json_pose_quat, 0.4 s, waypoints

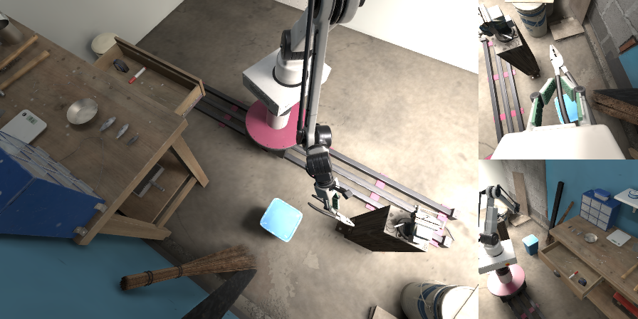R 666 -364 765, 63 -1 -78, 15 -98 13, 12. Base. Camera 578 -726 1689, -33 20 -92, 62 78 -5
{"arm": {"position": [0.666, -0.364, 0.765], "rotation": [0.036, 0.938, 0.091, 0.331], "gripper": 0.012}, "base": [0.000, 0.000, 0.000]}

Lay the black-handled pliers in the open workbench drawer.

{"arm": {"position": [0.550, -0.474, 0.844], "rotation": [0.100, 0.938, -0.100, 0.317], "gripper": 0.000}}
